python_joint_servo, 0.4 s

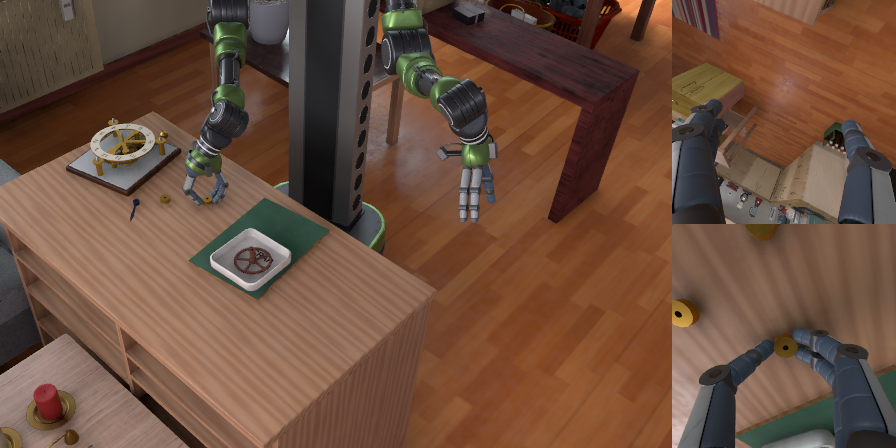R joints -32 23 53 -41 -65 -98, 572 4 817, 0 0 -100, -80 60 0, 20, tips 0 -19 146, 12 18 147, -12 19 146. L joints 41 35 74 -29 -110 -44, 532 685 1057, 33 34 -88, -94 6 -33, 126, tips 0 75 145, 12 -74 147, -12 -74 147. Torso joints 746. Base. Camera 1761 930 2073, -67 -32 -67, -46 89 4
right.servo_j([-0.551, 0.410, 0.921, -0.718, -1.141, -1.705])
right.gripper.move(0.020)
right.move_thumb(0.000, -0.019, 0.146)
right.move_index(0.012, 0.018, 0.147)
right.move_middle(-0.012, 0.019, 0.146)
left.servo_j([0.714, 0.612, 1.289, -0.510, -1.925, -0.764])
left.gripper.move(0.126)
left.move_thumb(0.000, 0.075, 0.145)
left.move_index(0.012, -0.074, 0.147)
left.move_middle(-0.012, -0.074, 0.147)
torso.move(0.746)
base.move(0.000, 0.000, 0.000)

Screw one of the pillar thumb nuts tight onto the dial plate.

right.gripper.move(0.003)
right.move_thumb(0.000, -0.012, 0.143)
right.move_index(0.012, 0.012, 0.145)
right.move_middle(-0.012, 0.014, 0.145)
